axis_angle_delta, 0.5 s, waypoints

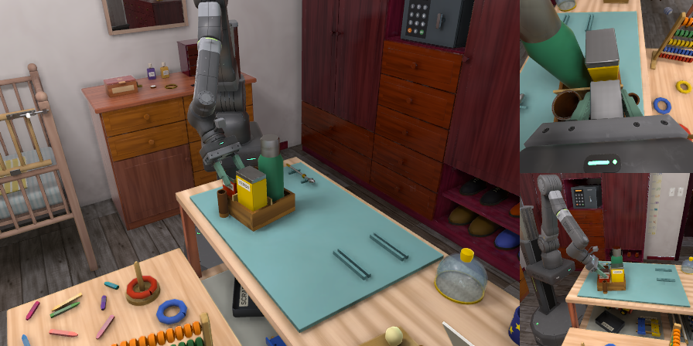R 563 -34 897, 62 35 -70, 50 -87 0, 51. Camera 1601 -97 1468, -87 11 -47, 15 99 -4

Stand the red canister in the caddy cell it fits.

position: 0.0 0.0 -0.2; rotation: -0.01 -0.97 0.23 0.1; gripper: 6.6
